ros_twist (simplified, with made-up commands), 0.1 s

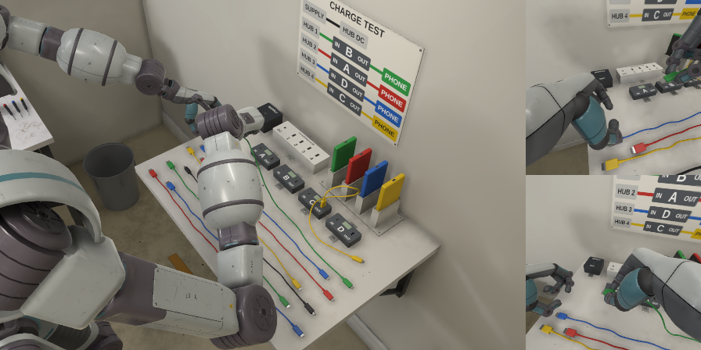R 639 172 954, 6 44 -89, 100 -4 5, 0, tips 27 43 153, 24 74 155, 9 54 84. L 632 321 865, -1 -50 -87, -100 2 0, 13, tips 25 -34 134, 26 -82 135, 9 -54 93. Base. Camera 73 -696 1882, 41 55 -73, 80 -60 0

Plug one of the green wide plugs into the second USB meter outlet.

right_twist: {linear: {x: 0.069, y: -0.124, z: 0.070}, angular: {x: -0.68, y: 0.02, z: 0.09}}
right_gripper: {position: 0.001}
right_thumb: {thumb_x: 0.000, thumb_y: 0.000, thumb_z: 0.000}
right_index: {index_x: 0.000, index_y: 0.000, index_z: 0.000}
right_middle: {middle_x: 0.000, middle_y: 0.000, middle_z: 0.000}
left_twist: {linear: {x: 0.000, y: 0.000, z: 0.000}, angular: {x: 0.00, y: 0.00, z: 0.00}}
left_gripper: {position: 0.013}
left_thumb: {thumb_x: 0.000, thumb_y: 0.000, thumb_z: 0.000}
left_index: {index_x: 0.000, index_y: 0.000, index_z: 0.000}
left_middle: {middle_x: 0.000, middle_y: 0.000, middle_z: 0.000}
cmd_vel: {linear: {x: 0.000, y: 0.000}, angular: {z: 0.00}}
